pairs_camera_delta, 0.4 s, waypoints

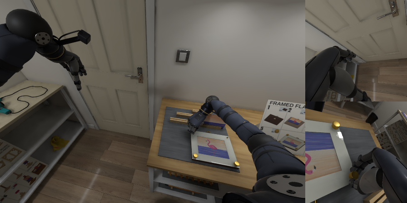R 271 192 747, 0 75 66, -84 36 -40, 13, tips 15 33 124, 24 60 125, 7 61 125, -10 40 63, -21 39 56. L -295 -91 471, 0 75 66, 29 64 -72, 96, tips 15 12 123, 21 -106 124, 4 -106 125, -13 -107 122, -28 -104 102. Base. Camera 686, 0 -75 -67

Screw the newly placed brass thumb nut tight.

R: position x=+0 y=+0 z=+0 rotation rx=+0.1 ry=+34.5 rz=+30.4 grip=-13 thumb thumb_x=+3 thumb_y=+14 thumb_z=-4 index index_x=-2 index_y=-6 index_z=-2 middle middle_x=-1 middle_y=-7 middle_z=-3 ring ring_x=+0 ring_y=+0 ring_z=-4 little little_x=+0 little_y=+0 little_z=-3 | L: position x=+0 y=+0 z=-1 rotation rx=+0.1 ry=+0.0 rz=+0.0 | base forward=+0 left=+0 turn_left=+0.0
